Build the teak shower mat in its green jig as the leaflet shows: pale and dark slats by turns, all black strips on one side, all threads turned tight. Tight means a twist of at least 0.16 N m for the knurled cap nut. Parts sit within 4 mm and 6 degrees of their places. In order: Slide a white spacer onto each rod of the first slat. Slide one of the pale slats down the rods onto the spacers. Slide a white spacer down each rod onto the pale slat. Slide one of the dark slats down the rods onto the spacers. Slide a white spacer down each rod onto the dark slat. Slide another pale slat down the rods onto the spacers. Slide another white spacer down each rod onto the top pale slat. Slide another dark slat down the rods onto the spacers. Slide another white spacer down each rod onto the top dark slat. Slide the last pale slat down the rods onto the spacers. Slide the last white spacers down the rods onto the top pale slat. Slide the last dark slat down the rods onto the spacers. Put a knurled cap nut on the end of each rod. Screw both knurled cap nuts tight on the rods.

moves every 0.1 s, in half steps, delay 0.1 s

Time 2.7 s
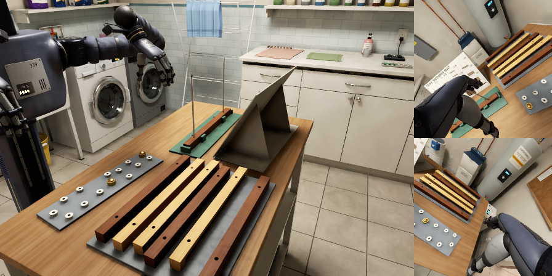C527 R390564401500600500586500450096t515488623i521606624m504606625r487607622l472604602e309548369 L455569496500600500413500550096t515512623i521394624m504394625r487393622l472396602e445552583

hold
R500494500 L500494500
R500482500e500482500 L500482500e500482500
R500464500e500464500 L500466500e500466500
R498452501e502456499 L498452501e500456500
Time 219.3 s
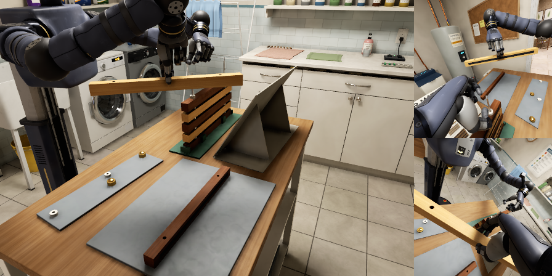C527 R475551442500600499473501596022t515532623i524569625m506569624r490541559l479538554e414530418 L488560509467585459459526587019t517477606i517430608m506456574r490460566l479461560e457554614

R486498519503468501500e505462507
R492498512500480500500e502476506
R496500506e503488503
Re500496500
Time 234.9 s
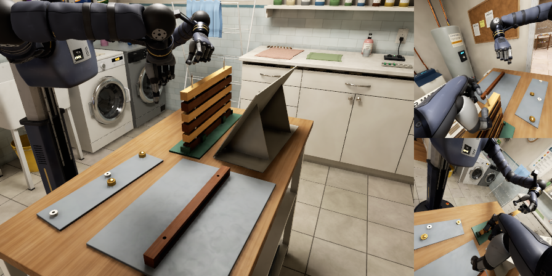C527 R464566443495600502498498600036t515509618i516577609m506543575r491540566l479539560e394515407 L488560509467585459459526587019t517477606i517430608m506456574r490460566l479461560e457554614

R454558530500574506500t501511488i500498498
R463548556502570506500t501509495i500499499
R472538580502562506500t500504499i501494498m500500499l500500499
R481526596502552506500t500500499i500498500l500501500
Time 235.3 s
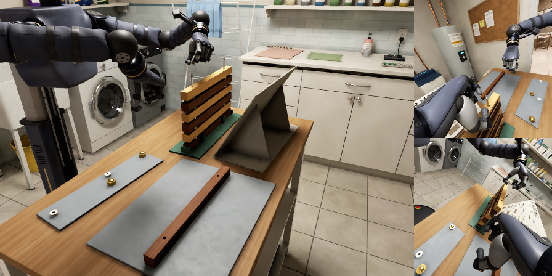C527 R455577454492600506548499588022t516521608i517572607m506543575r491540566l479539559e377521401 L488560509467585459459526587019t517477606i517430608m506456574r490460566l479461560e457554614

R489516604503540503500t500502499i500499501l500500501
R494510606503534503500i500497500l500500501
R496506606503530503500t501510497i502490496m500500498r500501498l500500498e549480519
R499510602503530503500t501501500i500501500m500500501r499500500l500500499e559482523
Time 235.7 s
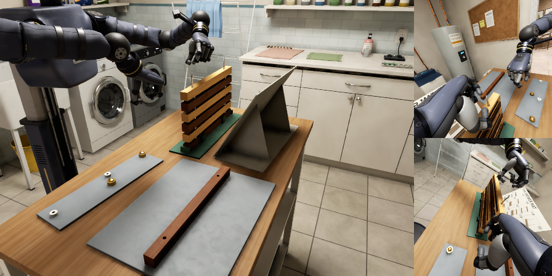C527 R454580477491599510570499571015t516524606i518566606m506543573r490540565l479539559e383517403 L488560509467585459459526587019t517477606i517430608m506456574r490460566l479461560e457554614

R499520598504532505500m500500501e568484528
R499532593504534505500t500497501l500500501e575504530
R501548586506536504500r500500501e580534532
R503556576509536505500e576548532
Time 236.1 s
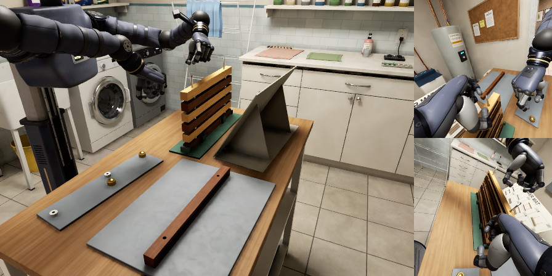C527 R454587498491598515586500552018t517524606i517571608m506543574r490540566l478539559e400518410 L488560510467585459459526587019t517477606i517430608m506456574r490460566l479461560e457554614

R504556557510534503500e563550532
R503548540507528501500e543550521
R501532523504518500500e525540514
R500520511503510501500e512524508
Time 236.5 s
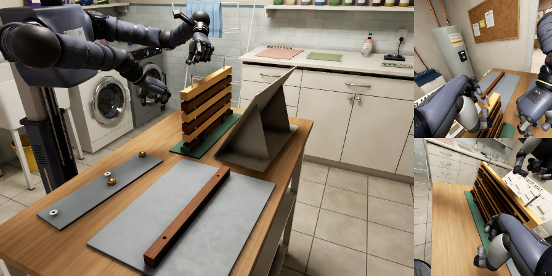C527 R454598508492597522594500534018t517524606i517571608m506543574r490540566l478539559e411528415 L488560510467585459459526587019t517477606i517430608m506456574r490460566l479461560e457554614

R502508504e506506504
hold
R500500500
hold
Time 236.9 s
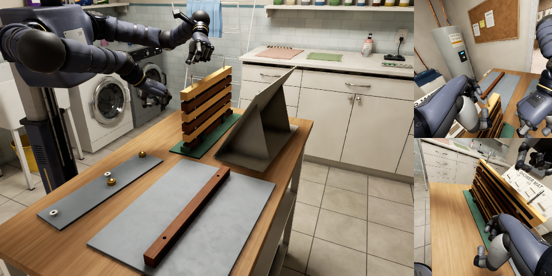C527 R454599509492597523595500532018t517524606i517571608m506543574r490540566l478539559e411529416 L488560509467585459459526587019t517477606i517430608m506456574r490460566l479461560e457554614

hold
hold
R501500497
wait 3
Re496522495
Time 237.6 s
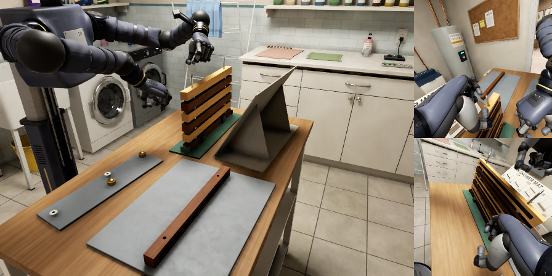C527 R455599509493597523595500532018t517524606i517571608m506543574r490540566l478539559e411529416 L488560509467585459459526587019t517477606i517430608m506456574r490460566l479461560e457554614

Re488554492
Re483572490
Re481574491
Re483568496
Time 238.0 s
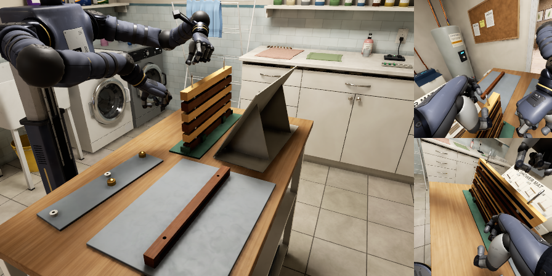C527 R455598509492597523595500532018t517524606i517571608m506543574r490540566l478539559e408543414 L488560510467585459459526587019t517477606i517430608m506456574r490460566l479461560e456554614

Re483568501
Re483568505
Re481570508
Re482572514
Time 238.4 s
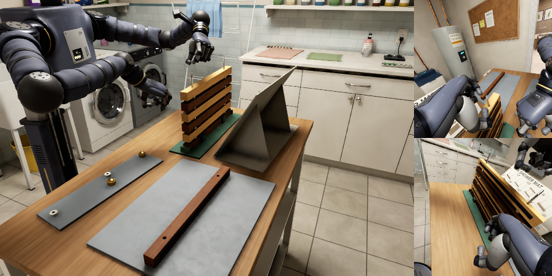C527 R454599509492597523595500532018t517524606i517571608m506543574r490540566l478539559e404558415 L488560510467585459459526587019t517477606i517430608m506456574r490460566l479461560e456554614

Re481570517
Re483568522
Re482570529
Re480572534
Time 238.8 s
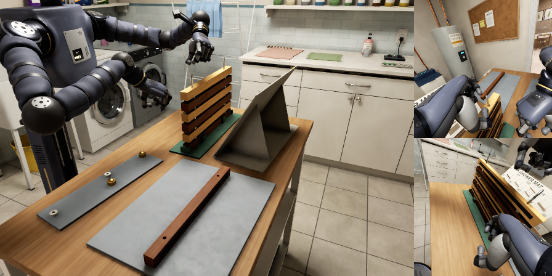C527 R455599509492597523595500532018t517524606i517571608m506543574r490540566l478539559e400573419 L488560509467585459459526587019t517477606i517430608m506456574r490460566l479461560e457554614

Re480572541
Re480572547
Re481570553
Re480568562
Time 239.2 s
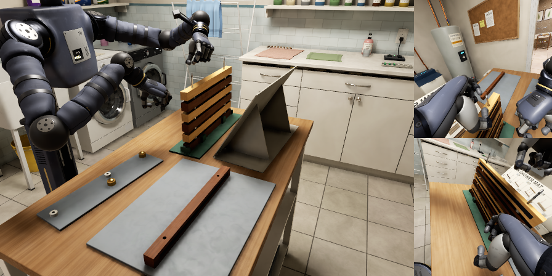C527 R454599509492597523595500532018t517524606i517571608m506543574r490540566l478539559e395589430 L488560509467585459459526587019t517477606i517430608m506456574r490460566l479461560e457554614

Re479566569
Re481560575
Re488540555
hold
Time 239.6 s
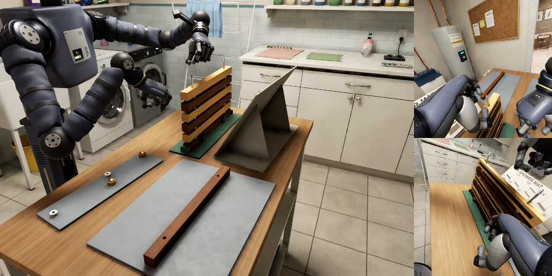C527 R454599509492597523595500532018t517524606i517571608m506543574r490540566l478539559e391601444 L488560510467585459459526587019t517477606i517430608m506456574r490460566l479461560e457554614

hold
hold
R496502491 L486492503500498500500
R490504480500502500500 L468482511502494499500
